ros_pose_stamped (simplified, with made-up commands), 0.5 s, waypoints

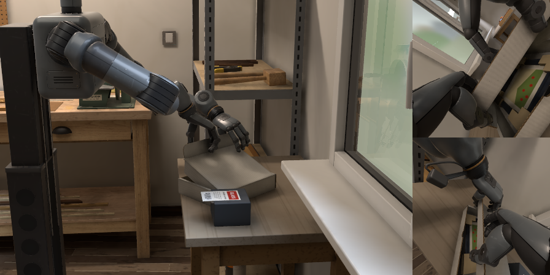R 448 82 148, -5 -4 -100, 95 31 -6, 48, tips 20 17 124, 27 87 125, 6 76 125, -15 76 121. L 576 150 126, 43 -13 -90, -44 83 -33, 37, tips 18 -15 124, 25 -69 124, 6 -69 125, -15 -69 121. Base. Camera 444 -1737 699, 1 96 -27, 100 -1 0
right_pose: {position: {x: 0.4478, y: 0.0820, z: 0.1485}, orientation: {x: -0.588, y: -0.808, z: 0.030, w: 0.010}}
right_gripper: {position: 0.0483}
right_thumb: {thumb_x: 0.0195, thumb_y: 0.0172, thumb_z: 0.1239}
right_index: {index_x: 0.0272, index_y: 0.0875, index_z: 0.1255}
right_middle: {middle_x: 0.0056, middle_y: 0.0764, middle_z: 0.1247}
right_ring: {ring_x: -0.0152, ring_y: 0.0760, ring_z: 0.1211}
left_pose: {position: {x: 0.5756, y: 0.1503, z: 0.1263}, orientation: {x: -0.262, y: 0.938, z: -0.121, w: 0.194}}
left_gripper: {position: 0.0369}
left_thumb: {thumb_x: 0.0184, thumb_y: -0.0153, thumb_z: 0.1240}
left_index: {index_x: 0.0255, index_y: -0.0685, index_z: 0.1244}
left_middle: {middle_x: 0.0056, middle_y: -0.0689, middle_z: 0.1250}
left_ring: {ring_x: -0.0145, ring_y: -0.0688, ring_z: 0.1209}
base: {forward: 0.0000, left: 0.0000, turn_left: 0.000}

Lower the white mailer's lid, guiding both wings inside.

right_pose: {position: {x: 0.4408, y: 0.0841, z: 0.1458}, orientation: {x: -0.576, y: -0.817, z: 0.030, w: 0.016}}
right_gripper: {position: 0.0282}
right_thumb: {thumb_x: 0.0154, thumb_y: 0.0163, thumb_z: 0.1237}
right_index: {index_x: 0.0246, index_y: 0.0590, index_z: 0.1210}
right_middle: {middle_x: 0.0056, middle_y: 0.0763, middle_z: 0.1247}
right_ring: {ring_x: -0.0156, ring_y: 0.0758, ring_z: 0.1211}
left_pose: {position: {x: 0.6758, y: 0.1197, z: 0.0698}, orientation: {x: -0.151, y: 0.975, z: -0.075, w: 0.145}}
left_gripper: {position: 0.0225}
left_thumb: {thumb_x: 0.0187, thumb_y: -0.0367, thumb_z: 0.1222}
left_index: {index_x: 0.0253, index_y: -0.0650, index_z: 0.1244}
left_middle: {middle_x: 0.0056, middle_y: -0.0693, middle_z: 0.1248}
left_ring: {ring_x: -0.0140, ring_y: -0.0684, ring_z: 0.1209}
base: {forward: -0.0001, left: 0.0000, turn_left: -0.002}
